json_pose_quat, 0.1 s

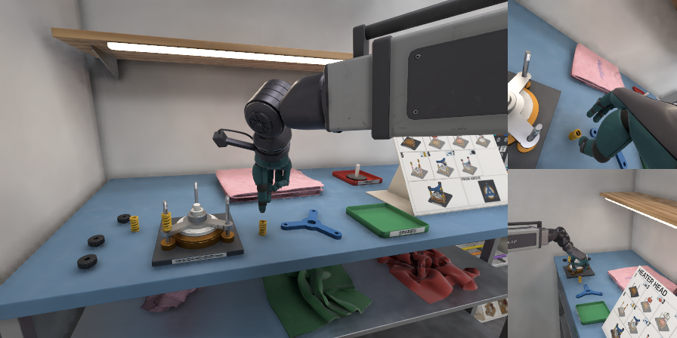R 547 310 83, -1 0 -100, 95 -30 -1, 36, tips 15 22 122, 24 73 123, 6 73 123, -8 31 78, -18 32 70. Base. Camera 72 425 291, 95 -18 -26, -18 -98 2
{"arm": {"position": [0.547, 0.310, 0.083], "rotation": [0.003, -0.807, -0.590, 0.001], "gripper": 0.036, "thumb": [0.015, 0.022, 0.122], "index": [0.024, 0.073, 0.123], "middle": [0.006, 0.073, 0.123], "ring": [-0.008, 0.031, 0.078], "little": [-0.018, 0.032, 0.070]}, "base": [0.000, 0.000, 0.000]}

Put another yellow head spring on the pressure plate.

{"arm": {"position": [0.547, 0.309, 0.061], "rotation": [0.000, -0.809, -0.588, -0.002], "ring": [-0.008, 0.031, 0.077]}}
